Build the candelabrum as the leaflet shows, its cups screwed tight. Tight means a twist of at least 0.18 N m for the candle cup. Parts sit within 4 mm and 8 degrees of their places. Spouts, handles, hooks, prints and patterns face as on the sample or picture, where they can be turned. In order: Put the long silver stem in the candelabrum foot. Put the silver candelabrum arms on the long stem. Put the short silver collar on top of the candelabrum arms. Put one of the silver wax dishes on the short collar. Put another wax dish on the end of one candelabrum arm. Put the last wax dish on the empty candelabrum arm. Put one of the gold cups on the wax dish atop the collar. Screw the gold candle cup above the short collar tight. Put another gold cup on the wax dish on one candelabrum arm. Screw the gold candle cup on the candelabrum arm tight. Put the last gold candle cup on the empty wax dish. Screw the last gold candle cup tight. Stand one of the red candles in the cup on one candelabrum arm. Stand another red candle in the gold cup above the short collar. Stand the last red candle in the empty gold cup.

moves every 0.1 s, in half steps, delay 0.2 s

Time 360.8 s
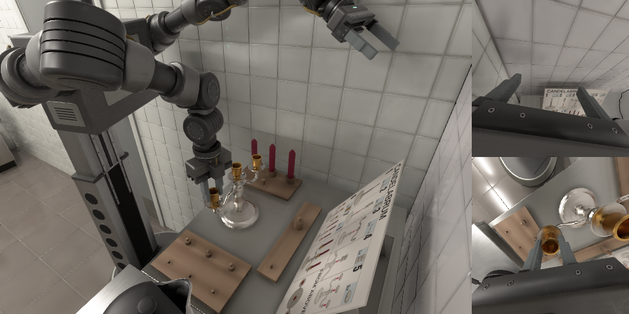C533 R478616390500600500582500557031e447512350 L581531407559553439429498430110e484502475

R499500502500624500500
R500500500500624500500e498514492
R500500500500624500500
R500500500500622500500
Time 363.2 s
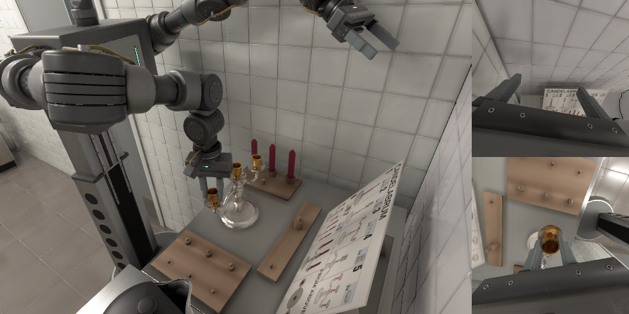C533 R478617390500600500401500516031e446524345 L581531407559553439429498430110e484502475

hold
hold
R500500500500506500500
R500500500500514500500
R500500500500514500500
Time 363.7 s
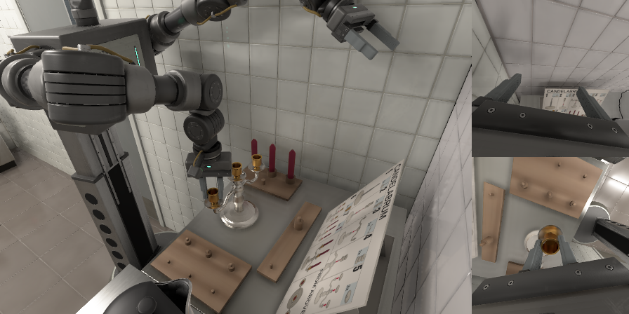C533 R478617390500600500400500503031e446524345 L581531407559553439429498430110e484502475

hold
hold
R500500500500504500511
hold
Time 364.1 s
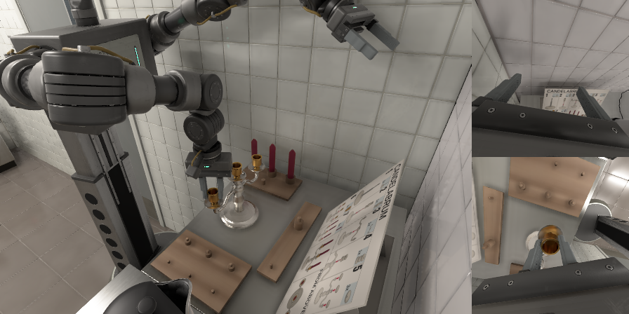C533 R478617390500600500400500508031e446524345 L581531407559553439429498430110e484502475

hold
hold
hold
hold
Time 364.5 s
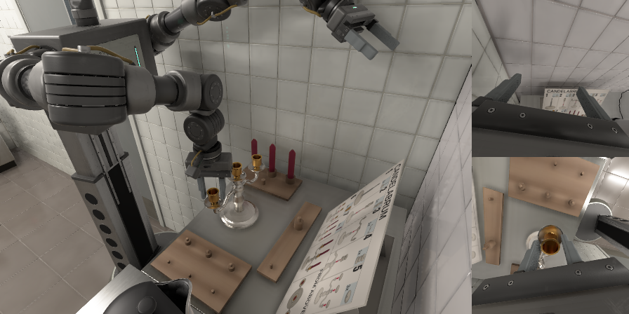C533 R478617390500600500400500509042e446524345 L581531407559553439429498430110e484502475

R499482502e498472503
R501464503500498500500e496446510
R510442511497490501500e504438524
R524430522494478501500e512442536
R546432539488456500500e533442568
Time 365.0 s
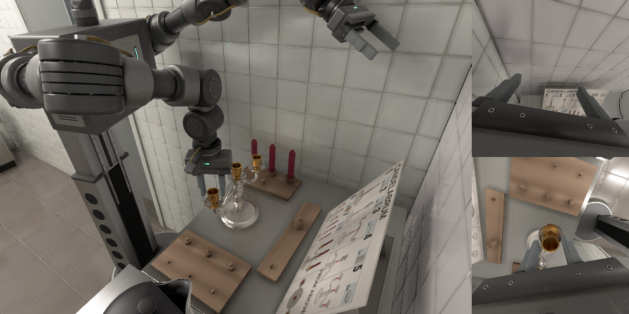C533 R479613390500600500400500509042e445519346 L581531407559553439429498430110e484502475

R564448552482434498500e546440600
R577466561478418493500e549450614
R581478563478412491503e540464608
R581488566480410487500e533478594
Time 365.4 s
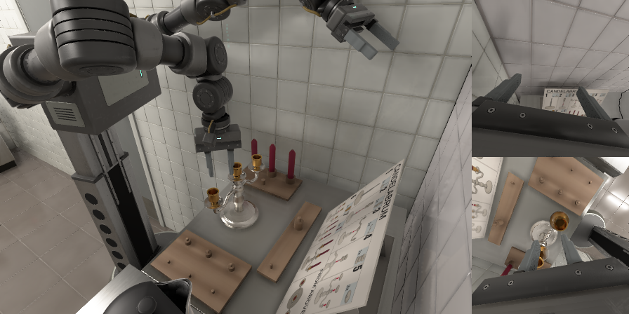C533 R485602395500600495401500487042e451507359 L580530407559553439429498430110e484502475

R580494565482410484500e525488580
R581500566486410481500e520496562
R581506566488410478500e514504545
R584510570492410476500e512512526
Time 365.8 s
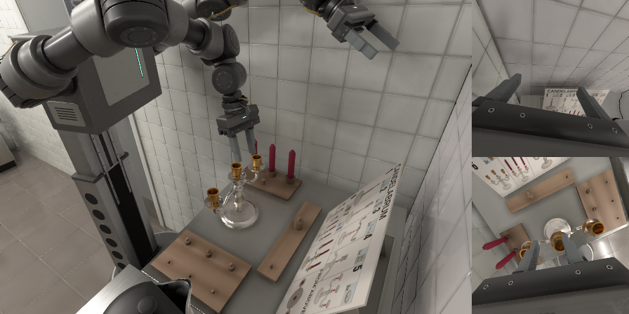C533 R502597409514598484427500432045e458501379 L581531407559553439429498430110e484502475

R583512574496410476500e511522509
R581514577500410474500e510530495
R578518575504410474500e512540489
R578524575508416477500
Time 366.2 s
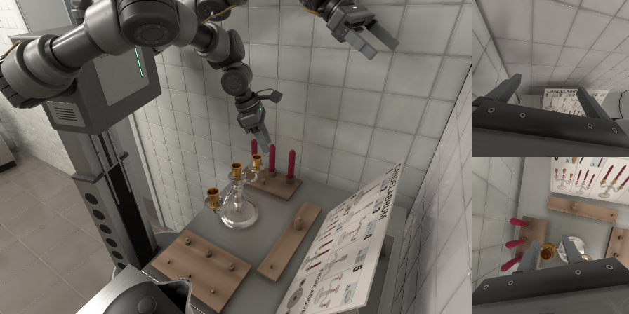C533 R520599425539592495490499400045e461503386 L581531407559553439429498430110e484502475

R578530575508428479503
R565536565506452487500
R552536552504476493500
R532530532504492498500e513552520
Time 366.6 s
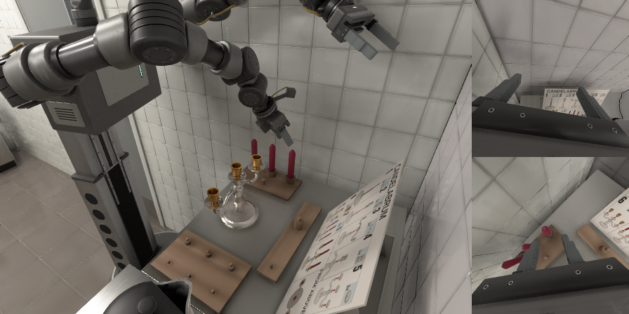C533 R536604441547585524546499411046e464513387 L581531407559553439429498430110e484502475

R513522513e508540505
R502512501
hold
hold
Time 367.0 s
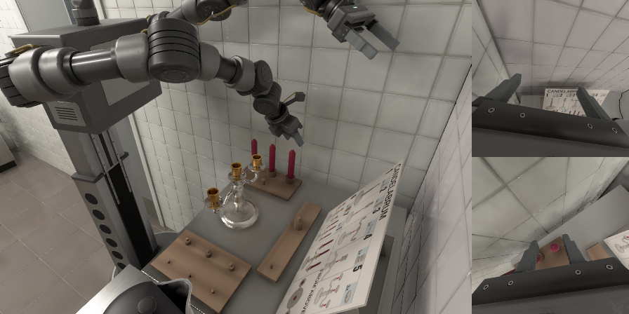C533 R544610448546583531556499417048e467523392 L581531408559553439429498430110e484502475

hold
hold
R499518497
R498536492
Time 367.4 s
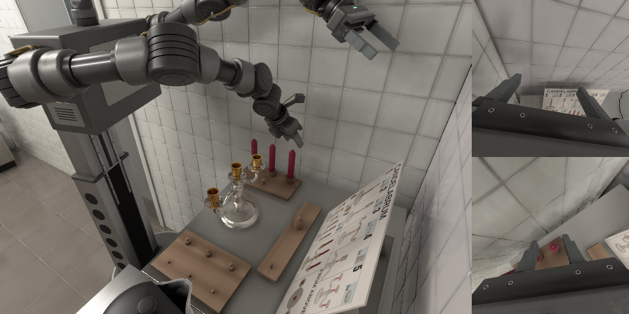C533 R544610448546583531556500417048e467524392 L581531407559553439429498430110e484502475

R499554494
R499564497
R499570502e503566502
R500566500e502564501
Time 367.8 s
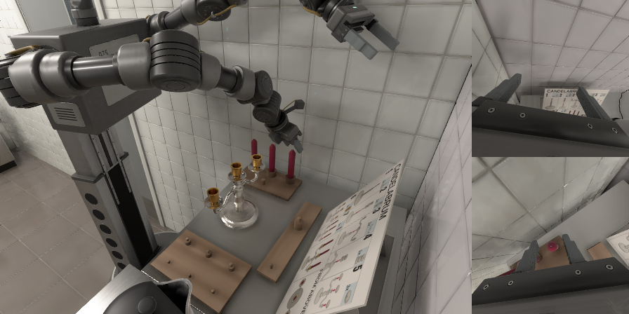C533 R544617447546583531556500417048e468529392 L581531407559553439429498430110e484502475

R500552500
R498534499
R498516499
hold
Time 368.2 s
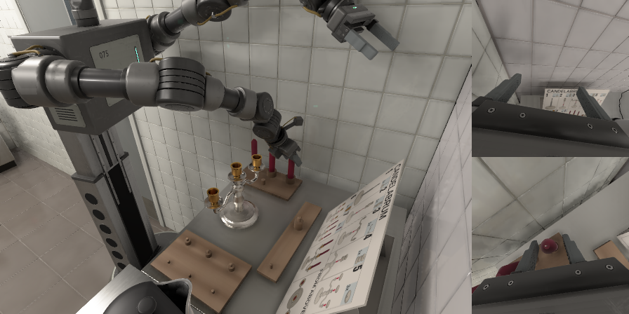C533 R544630447546583531556500417048e468540393 L581531407559553439429498430110e484503475

hold
R500498500500500500460
R500498500500500500460
R500500500500500500460
R500500500
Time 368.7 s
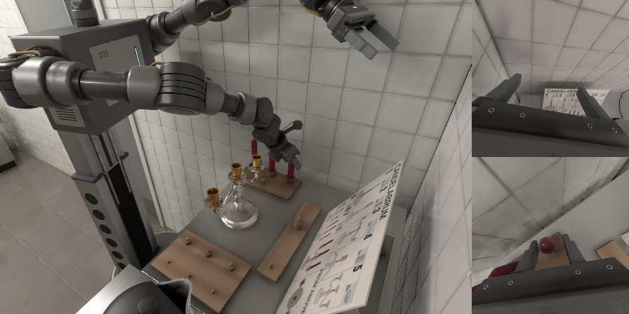C533 R544632447546583531556500417048e468542393 L581531407559553439429498430110e484503475

hold
hold
R500500500500500500462
hold
hold
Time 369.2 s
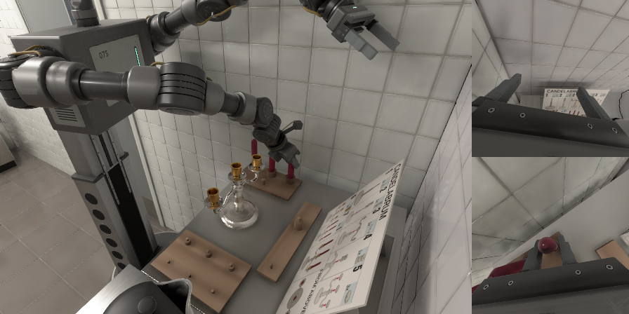C533 R544632447546583531556500417023e468542393 L581531407559553439429498430110e484503475

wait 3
R500484500
R500468500
R500446500
R496432500500502500500
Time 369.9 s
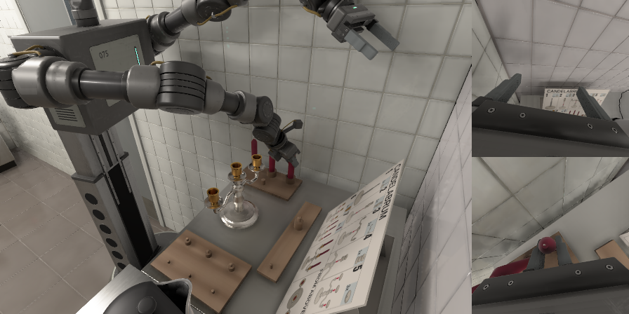C533 R544630447546583531556500417021e468542393 L581531407559553439429498430110e484503475

R485412493500508500500
R474402486500512500500
R460400477500516500500
R449408472500518500500
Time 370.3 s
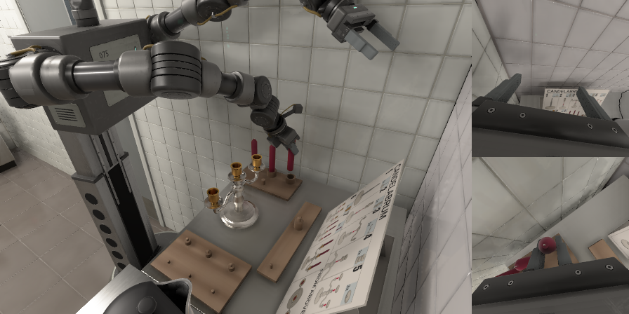C533 R543618447547583530554500416021e468531389 L581531407559553439429498430110e484503475

R438416468500520500500
R428424464500520500500e467424455
R420436459499518502500e464428456
R418452458499516502500e464440456
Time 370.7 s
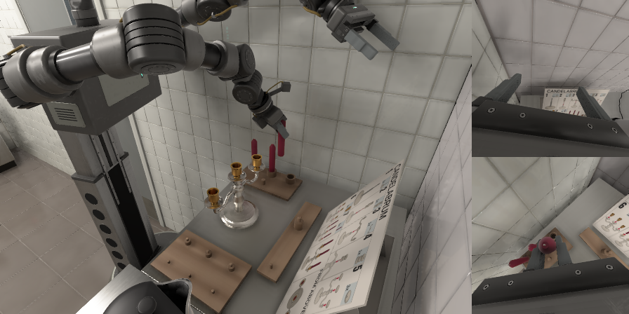C533 R531597440552583523542500409021e463515380 L581531407559553439429498430110e484503475

R426476463499512502500
R440496471
R466512483
R485516493
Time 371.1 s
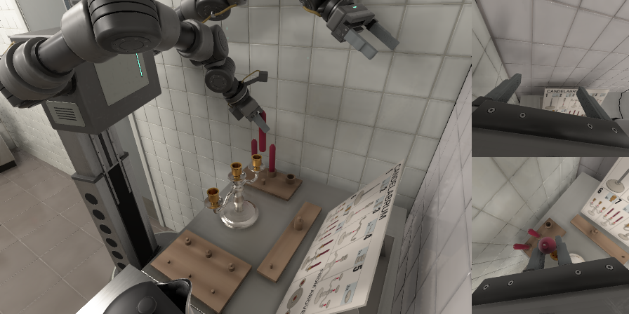C533 R515588432553583517532499405021e456503371 L581530407559553439429498430110e484502475

R496512500
hold
hold
hold
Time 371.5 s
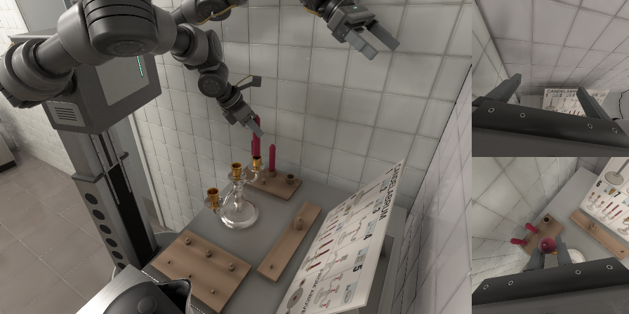C533 R512591431553583517532499405021e455504368 L581531407559553439429498430110e484502475

hold
R500502500
R500506500
R499510502
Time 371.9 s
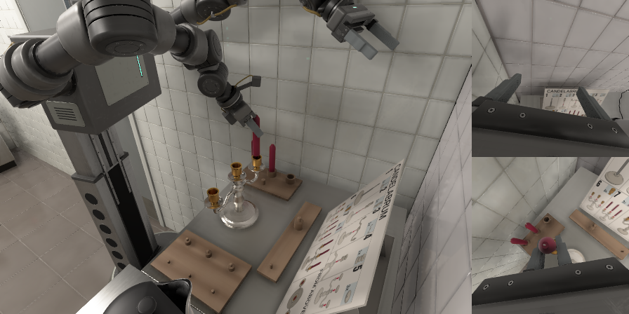C533 R512591431553583517532499405021e455504368 L581531407559553439429498430110e484502475

R499510502
R500512500
R500512500
R500510500
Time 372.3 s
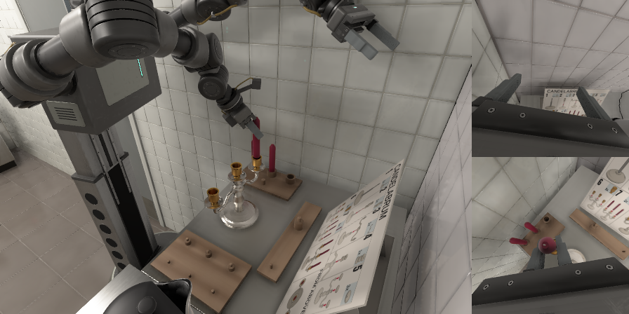C533 R512593431553583517532499405021e456505368 L581531407559553439429498430110e484502475

R500510500
R498512499
R498514499
R500512500
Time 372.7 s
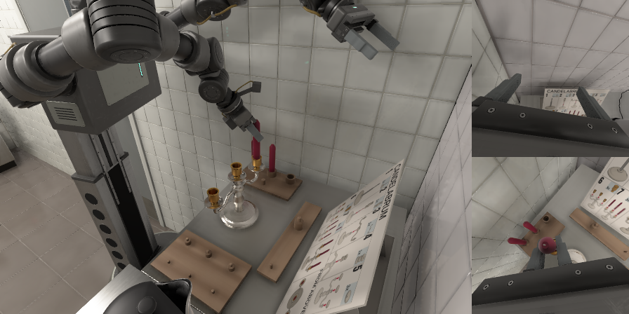C533 R512595431553583517532499405021e456507368 L581531407559553439429498430110e484502475

hold
hold
hold
R500508500
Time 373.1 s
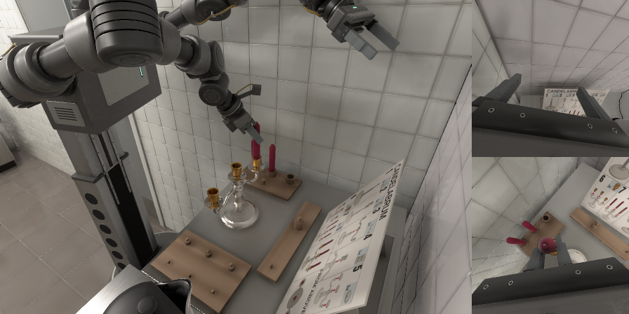C533 R512596431553583517532499405021e457508368 L581531407559553439429498430110e484502475

R500514500
R500518500
R500520500
R500518500
R498518499
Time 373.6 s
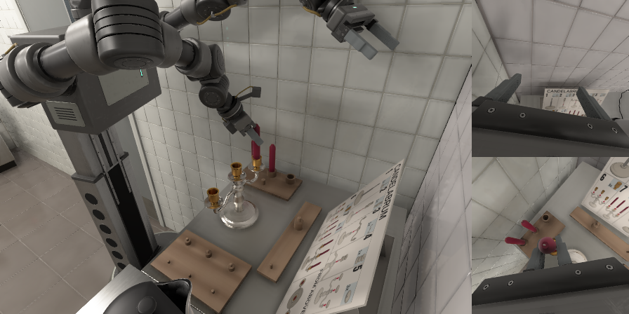C533 R512598431553583517532499405021e457510368 L581531407559553439429498430110e484502475

R500520500
hold
R500520500501500503500
hold
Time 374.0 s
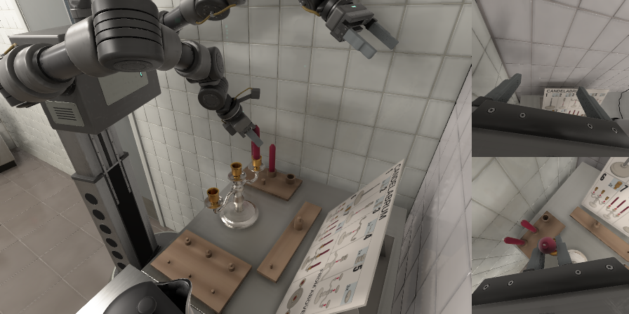C533 R512599431554582517532499405021e457511368 L580530407559553439429498430110e484502475

hold
R500512500
R500506500
R500502500
R500500500501500503515
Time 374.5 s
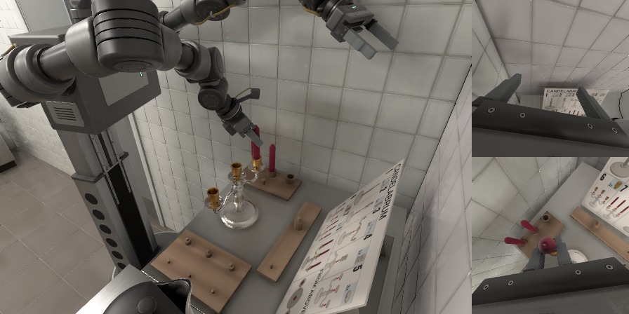C533 R512599431554582518532499405021e457511368 L580531407559553439429498430110e484502475

hold
hold
hold
hold
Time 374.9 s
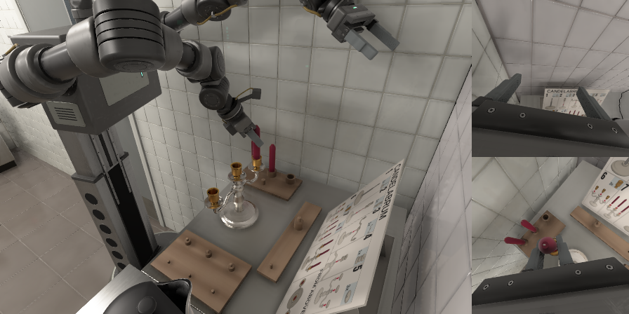C533 R512599431553583518532500405031e457511368 L581531407559553439429498430110e484502475

hold
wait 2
R500482500e496480507
R500464500
R499446502
